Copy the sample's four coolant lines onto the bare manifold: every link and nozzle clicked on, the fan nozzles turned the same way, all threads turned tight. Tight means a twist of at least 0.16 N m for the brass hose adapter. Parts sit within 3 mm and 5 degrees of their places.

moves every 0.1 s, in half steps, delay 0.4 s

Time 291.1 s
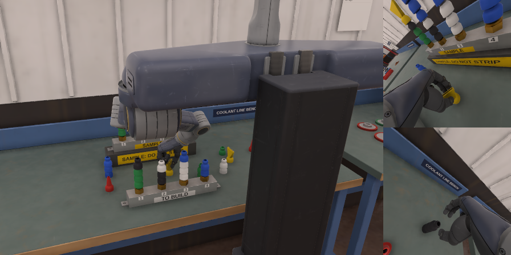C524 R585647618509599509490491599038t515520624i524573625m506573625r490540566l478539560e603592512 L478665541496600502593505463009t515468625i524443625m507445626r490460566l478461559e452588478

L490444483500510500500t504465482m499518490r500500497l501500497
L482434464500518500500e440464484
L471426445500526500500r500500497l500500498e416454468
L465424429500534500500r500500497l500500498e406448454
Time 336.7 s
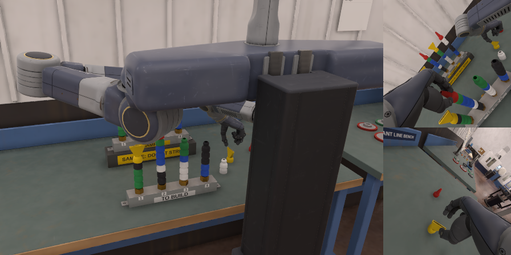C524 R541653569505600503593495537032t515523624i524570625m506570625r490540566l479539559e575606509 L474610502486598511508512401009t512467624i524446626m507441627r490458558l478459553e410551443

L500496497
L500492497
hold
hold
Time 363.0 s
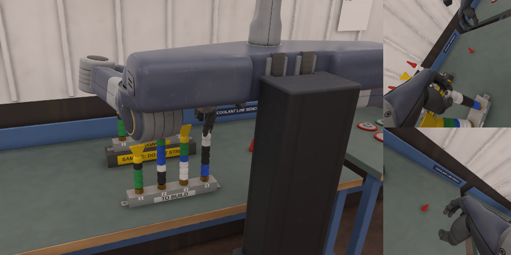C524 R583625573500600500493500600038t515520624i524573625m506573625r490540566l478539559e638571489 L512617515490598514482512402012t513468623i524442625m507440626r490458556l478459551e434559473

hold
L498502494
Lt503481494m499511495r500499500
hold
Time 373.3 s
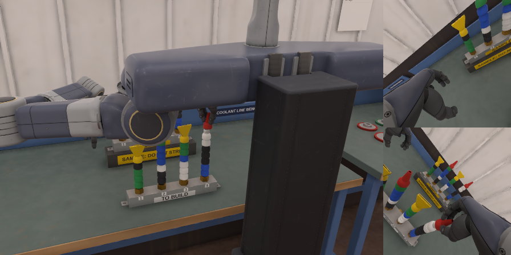C524 R511606516506598518442488581010t515530624i524555625m506555625r490543556l478542551e594564521 L415626511500600500548500412060t515491624i524415626m506415626r490459565l479461559e402568413

R503514498
R503518498t499516495m500490495
R506524498t500517495i499494498m500489495
R508530497t501519494m500488494
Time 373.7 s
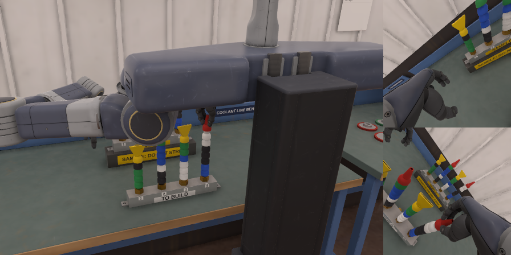C524 R511609516507598519442489580010t515530624i524555625m506555625r490543556l478542551e593565521 L414626511501600500548500412060t515491624i524415626m506415626r490459565l479461559e402568413

R508534497t503519495i498491497m499490496
R509540499t503519494e508512497
R510542498e508510497
R510540498
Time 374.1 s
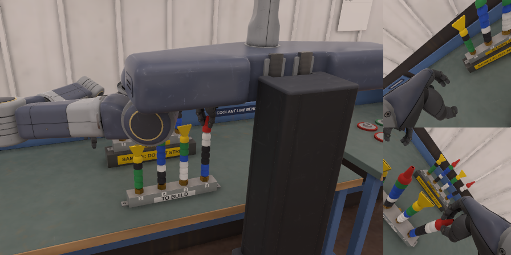C524 R511610516506598520442488580010t514530624i524555625m507556625r490543556l478542551e593567521 L415626511500600500548500412060t515491624i524415626m506415626r490459565l479461559e402568413

hold
R508530501
R507518500
R506510501
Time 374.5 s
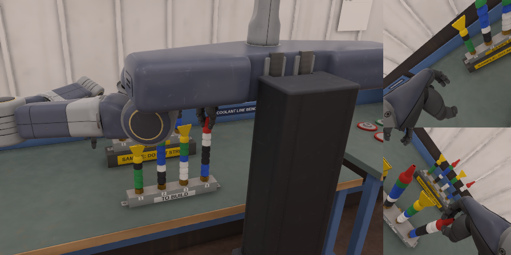C524 R511611516506598521442486580010t512531623i524555625m505558626r489543556l478542551e594566521 L414626511500600500548500412060t515491624i524415626m506415626r490459565l479461559e402568413

R504504499
R505504497
hold
hold
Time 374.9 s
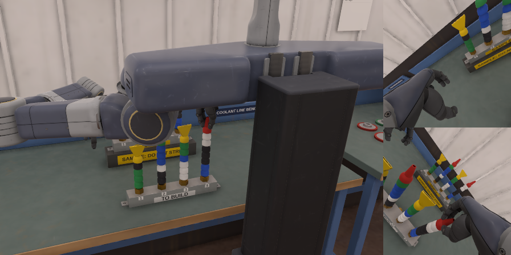C524 R511611516507598519442488580010t513531623i524555625m505558626r489543556l478542551e593566521 L414626511501600500548500412060t515491624i524415626m506415626r490459565l479461559e402568413

hold
hold
R503502500
R504498499
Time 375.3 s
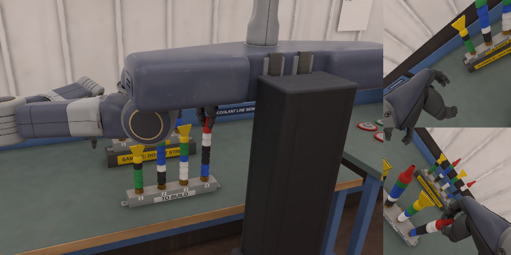C524 R511610516507598519442489580010t513531623i524555625m505557626r489543556l478542551e593566521 L414626511501600500548500412060t515491624i524415626m506415626r490459565l479461559e402567413

R504496499
R503494498t502516496i499493497m500491495
Rt502513497i499494498m500492496
hold
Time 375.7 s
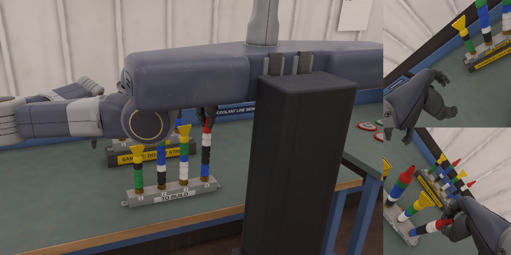C524 R511610516507598519442489580010t513531624i524555625m505557626r489543556l478542551e593566521 L414626511501600500548500412060t515491624i524415626m506415626r490459565l479461559e402567413

hold
Rt501514496
hold
R502496499
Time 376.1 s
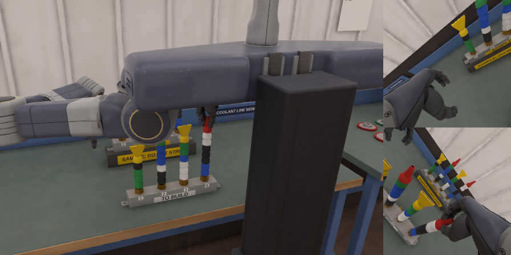C524 R511610516507598519442489580010t514530624i524555626m506557626r489543556l478542551e593566521 L414626511501600500548500412060t515491624i524415626m506415626r490459565l479461559e402567413

R502492499
hold
hold
hold
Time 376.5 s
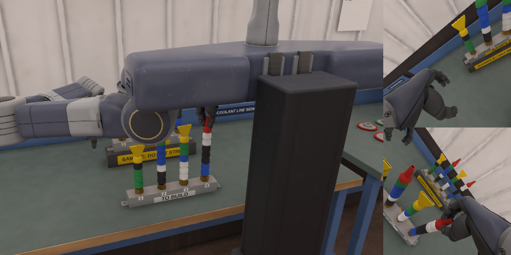C524 R511609516507598519442489580010t514530624i524555626m506557626r489543556l478542551e593566521 L414626511500600500548500412060t515491624i524415626m506415626r490459565l479461559e402567413

R503502498
R503506498
R502508499
R502506499
hold
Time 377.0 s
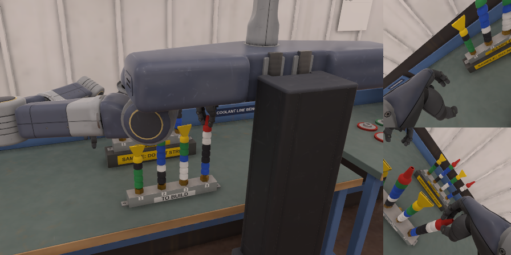C524 R511609516507598519442489580010t514530624i524555626m506557626r489543556l478542551e593565521 L414626511501600500548500412060t515491624i524415626m506415626r490459565l479461559e402567413

Rt501516495i498493497
Rt501518495i498492497m500491496
Rt501519493m500490495
Rt501519494i498492497
hold
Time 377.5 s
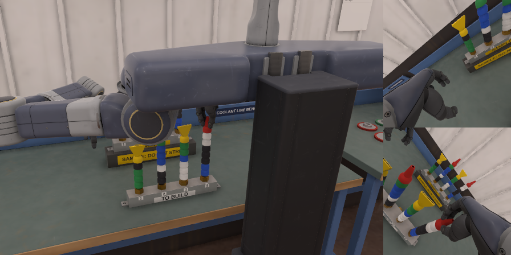C524 R511610516507598519442489580010t514530624i524555626m506557626r489543556l478542551e593566521 L414626511500600500548500412060t515491624i524415626m506415626r490459565l479461559e402567413

Rt501514496i498494498m500492497
Rt500505499i500498499m500497499
Rt500499500i500501500m500501500
Rt500498500i500502500m500502500
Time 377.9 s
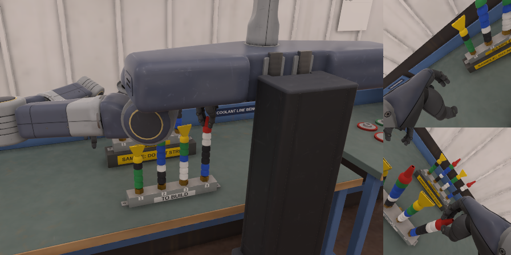C524 R511610516507598519442489580010t513531624i524555626m506557626r489543556l478542551e593566521 L414626511501600500548500412060t515491624i524415626m506415626r490459565l479461559e402567413

Rt500497500i500503500m500503500
Rt501496500i500504500m500504500
R503496498t502488500i501517500m500515499r500498503l501498503
R503470498t502480500i499525499m500521499r500499503l500499503e501478502
R504446499t501481500i499523500m500521499r500498507l501498505
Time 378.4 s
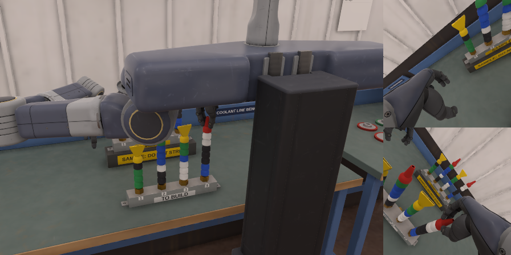C524 R511610516507598519442489580014t513529624i524557626m506559627r489543556l478542551e593566521 L414626511501600500548500412060t515491624i524415626m506415626r490459565l479461559e402567413

R516450508498504501500t501490500m500513499r500500504l500499503
R531474520494508502500t500498500l500500502
R552524532491512504500r500500502l500500502
R567566543489514505500t500501500e590550461
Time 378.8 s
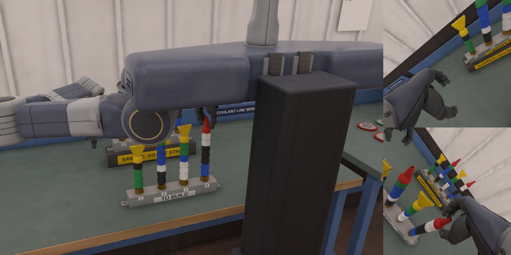C524 R511606516507598519442489580046t514514624i524576625m506576626r490542559l478541554e593562521 L415626511501600500548500412060t515491624i524415626m506415626r490459565l479461559e402568413

R572584547489516505500r500500502e595554450
R572588547490516507500r500500502l501500501e588552441
R570588544490516507500l501500501
R565584540492516506500
